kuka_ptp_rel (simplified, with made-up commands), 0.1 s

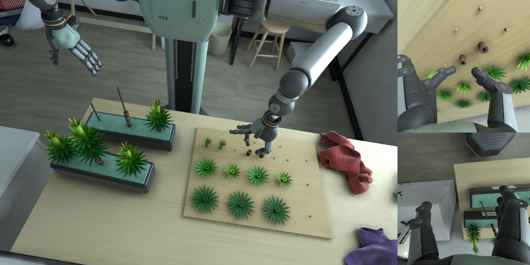R joints 154 62 -133 135 -84 30 64, 372 -318 252, 0 0 -100, 0 100 0, 126, tips 0 -75 145, 23 74 147, 0 74 147, -23 74 147. L joints 113 68 -125 113 -67 2 3, 481 367 72, 11 -9 -99, 64 77 0, 29, tips 0 24 145, 23 -99 132, 0 -23 146, -23 -101 131. Torso joints 694. Base. Camera 936 159 805, -55 -1 -84, -14 99 8

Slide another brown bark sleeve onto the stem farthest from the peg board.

L: PTP_REL {A1 0.08, A2 0.02, A3 -0.21, A4 0.06, A5 0.12, A6 -0.04, A7 0.01}
L: GRIP(29.4)
